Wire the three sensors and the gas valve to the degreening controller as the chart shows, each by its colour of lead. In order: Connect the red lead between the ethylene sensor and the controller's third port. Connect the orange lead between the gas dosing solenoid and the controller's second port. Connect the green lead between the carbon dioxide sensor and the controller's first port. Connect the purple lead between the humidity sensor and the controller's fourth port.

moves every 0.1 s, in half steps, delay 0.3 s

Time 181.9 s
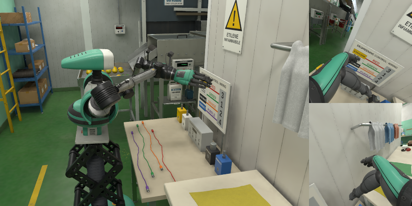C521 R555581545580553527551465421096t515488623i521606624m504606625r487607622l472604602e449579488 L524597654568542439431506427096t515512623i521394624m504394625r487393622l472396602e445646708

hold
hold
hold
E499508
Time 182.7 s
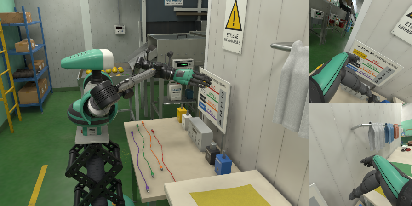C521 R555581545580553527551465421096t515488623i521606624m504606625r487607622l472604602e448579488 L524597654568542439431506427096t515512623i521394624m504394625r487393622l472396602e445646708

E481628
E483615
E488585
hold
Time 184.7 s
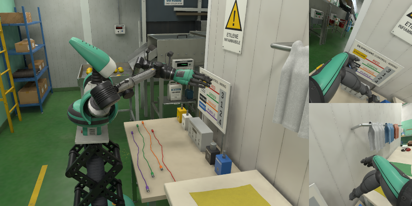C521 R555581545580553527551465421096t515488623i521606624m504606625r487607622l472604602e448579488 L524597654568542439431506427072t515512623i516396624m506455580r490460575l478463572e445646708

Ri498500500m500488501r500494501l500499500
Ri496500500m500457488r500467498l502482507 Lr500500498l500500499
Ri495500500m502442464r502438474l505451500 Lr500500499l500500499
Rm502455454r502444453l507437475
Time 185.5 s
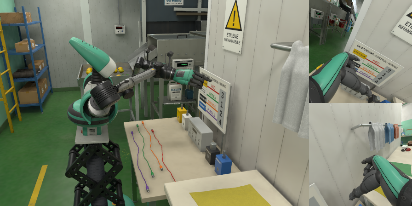C521 R555581545580553527550465421072t515488623i516604624m506547587r490543588l477545593e448579488 L524597654568542439431506427072t515512623i516395624m506457574r490460567l479461559e445646708

R495502493500496502500t500505501i499495501r500501496l501501496 L501508504504502501500t500495501i499504501
R488510481497490505500t500510501i499489501 L504526511512504502500t500490501i499510501
R478520467492482509500t500512501i500489501l500501498 L505548517520508504500t500489501i500511501
R469530455489476512500t500511499i500488496 L503568525527512508500t500489500i500513497
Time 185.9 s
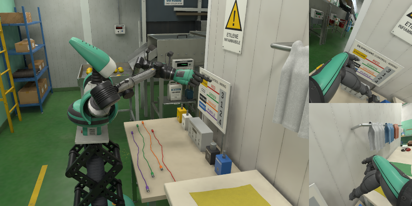C521 R555581545580553528551465421072t515488623i516605624m506544575r490539570l479538562e448580488 L524597654568542439431506428072t515512623i516395624m506457574r490460566l479461559e444646708

R463540450487474514500t500511494i500487488 L502582529533512509500t500489495i500513490
R466546458485474513500t500512487i501486483 L502584531535510509500t500488487i501514483
R472554466485474513500t500512484i501489486e541688509 L500582531534510511500t500488483i501511485
R474558466483478515500t501510487i502490493e526650524 L499580533532508511500t500491487i501510492
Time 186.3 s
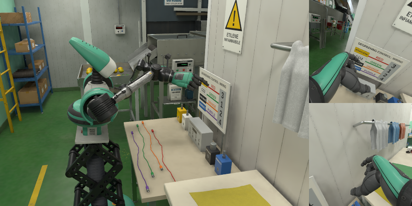C521 R549586537572560534563464431050t515502624i515589623m506543574r490540567l479539560e447604478 L525608658562554443427514434050t515499624i515410624m506457574r490460566l479461560e435649713

R470576457478478516500t501512493i501490498e502628531 L494592538538508514500t501489493i501510498
R464592456472476517500t501510498i500495500 L488608540543508517500t501489497i500505500
R466612456468476518500t500504499i500496500 L483620541547508518500t501493499i500502500
R471622461466478517500t500501500 L482620539549506518500t500498499i501505498m500500499r500500499l500500499
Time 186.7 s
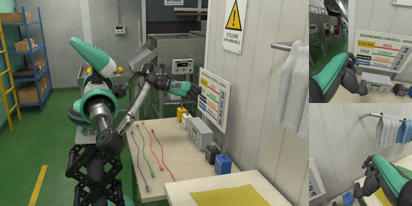C521 R543598530560570538577463447027t516517608i517574607m506543574r490540567l479539560e453637482 L524626665554571454421523443028t516484608i516426608m506457574r490460566l479461560e424649718

R478628467464480517500 L478618536547504518500t500505500i500501500m500499500
R481632474462482517500t500502500 L473614531545504518500t500501500i500501500
R483632482462482515500t500501499i500497499r500500499 L464606525545504518500t500497499i500503499e474494509
R484632489460482514500t500501500i500499500 L457598520543504517500t501487496i502512495m500500498r500499498l500500498
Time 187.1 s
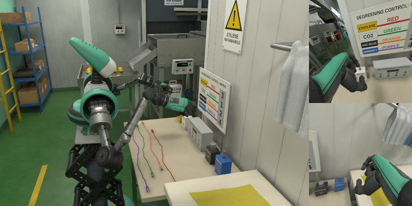C521 R537621521546584530588463469018t517523606i517569608m506543574r490540567l479539560e443658489 L521651674541589479415529456017t517476606i517432607m506457574r490460566l479461560e415647721

R487634495461482512500t500502500i500498500e429518510 L452592515541504517500t501498500i500500501m500500501r500500501l500500501
R488634500459484512500i500501501e431508506 L451590510541502519500t500500501m500500501
R489636504456484513500t501501500 L452588506543502521500i499493503
R488634508454484513500i500501500 L456584503542504523500
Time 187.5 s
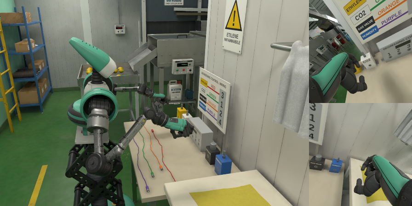C521 R533649517535593510594466491016t516524606i517567607m506543574r490540566l479539560e429665492 L513672680530595506410530468009t517471604i518438605m506456573r490460565l479461558e410647722

R491636512450486512500 L461584500542504525500
R490634516448488514500 L464582495541502527500
R492622521448490514500 L469576492539500527500
R492610521448494514500 L474568488537500528500
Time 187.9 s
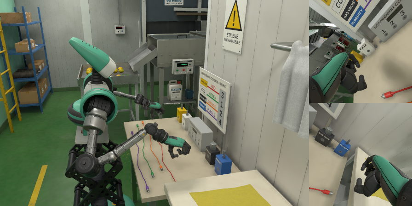C521 R531677517527595484596474511015t517526606i517568608m506543574r490540566l479539560e419665493 L503690682516593534405524478015t517474606i517432608m506456574r490460567l479461560e410653719

R494592521451498510500 L478556487536498526500e539538461
R494574519455500509500 L484544487530496523500
R494554517464500507500 L488532487525496519500
R493538513473502505500 L492524490518496514500
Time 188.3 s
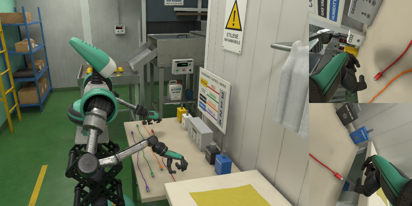C521 R529701520521585451597490523015t517526606i517568608m506543574r490540566l479539560e424667494 L496705681498582557402510482015t517474606i517432608m506456574r490460567l479461560e416663711

R494520507485502503500 L495512493511498508500
hold
R500500500
R500500500500500500500
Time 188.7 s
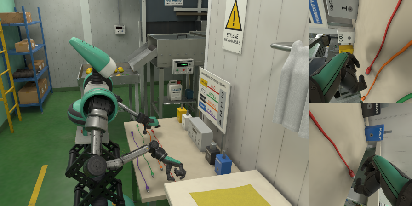C521 R528711522517572432597499523015t517526606i517568608m506543574r490540566l479539560e428672499 L494711679487571569402501480015t517474606i517432608m506456574r490460567l479461560e421667706

hold
Rt500501500i500499500 L500500500t501499500i500501500
R498508500t500502499i500498499 L498510502t500498499i500502499m500500499r500500499l500500499
R496520497500502498500t500501500i500499500 L497520504t501499500i500501500m500501500
R496528499t500502499i500498499 L498528502t500498499i500502499
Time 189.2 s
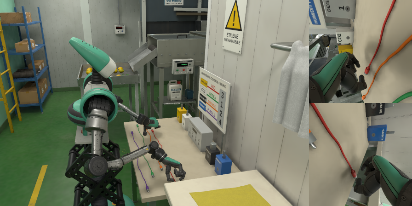C521 R528711522516571431597500523015t517526606i517568608m506543574r490540566l479539560e428672499 L493711679486571569402500480015t517474606i517432608m506456574r490460567l479461560e422667705

R498526500t500505499i501495499m500500497r500500497l500500498 L500528500t500500501i500500501
R500522500t500500501i500499500m500500501r500500501l501500500 L500524500l501500501
R500516500t500499501i500501501m500500501r500500501l500500501 L500518500m500499500
R500510500l500500501 L500510500
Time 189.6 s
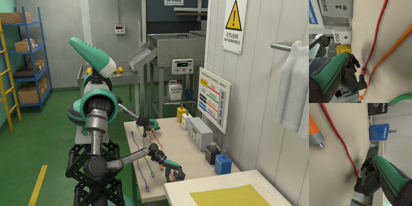C521 R527716522516571431597499522011t517528605i518566607m506543573r490540565l479539559e427673500 L493716679486571569402500480012t517472606i517434607m506457574r490460566l478461559e421668705

hold
hold
Lt501501500i500500499
hold
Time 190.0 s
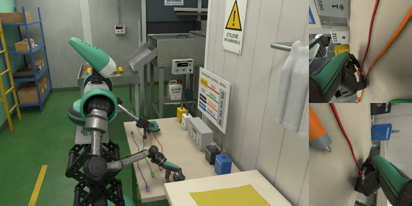C521 R527718522516571431597499522012t517528606i518566608m506543574r490540566l479539560e427673501 L493718680486571569402500480013t517472606i517433608m506456574r490460566l479461560e420669704

Rt500499500
Rt500499501 Li500501500
Rt500502501i500498501 Lt501498501i500502501
Rt500504500i500495500 L500502498t501496501i500504501
R500500500t501505500 L501500496
Ri501495500 L501500496500500500500t501496500i501505500
